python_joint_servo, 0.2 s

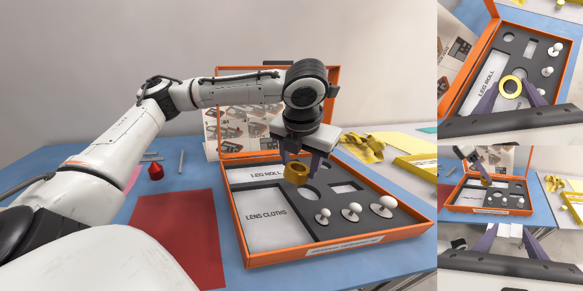R joints 55 76 -21 127 103 -75 2, 432 -220 184, 49 54 -68, 74 -67 0, 67. L joints 110 38 -89 106 84 -86 63, 532 136 136, 46 -4 -89, -9 -100 0, 65. Torso joints 244. Base. Head 45 30. Camera 135 64 398, 61 61 -50, 71 -71 0
right.servo_j([0.954, 1.320, -0.365, 2.212, 1.798, -1.317, 0.037])
right.gripper.move(0.067)
left.servo_j([1.918, 0.663, -1.554, 1.847, 1.469, -1.500, 1.108])
left.gripper.move(0.065)
torso.move(0.244)
base.move(0.000, 0.000, 0.000)
head.move(0.784, 0.523)

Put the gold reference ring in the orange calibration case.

right.servo_j([0.952, 1.323, -0.361, 2.211, 1.804, -1.314, 0.035])
right.gripper.move(0.057)
left.servo_j([1.873, 0.575, -1.583, 1.756, 1.413, -1.443, 1.096])
left.gripper.move(0.055)
